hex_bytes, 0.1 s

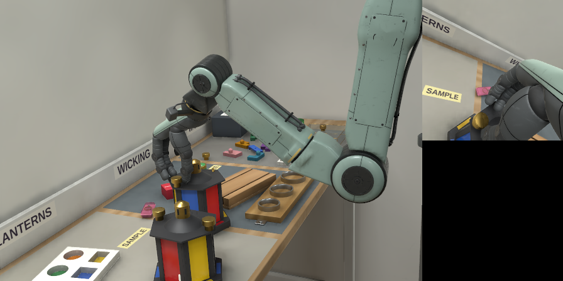R -112 422 1134, 0 100 0, -67 0 75, 34, tips 14 29 148, 30 83 150, 8 82 150, -13 49 79. Base. Camera 562, -2 29 96, 100 8 0

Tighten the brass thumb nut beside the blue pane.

8377F7800800800800B4A800800800800800800800800800800800800800800800
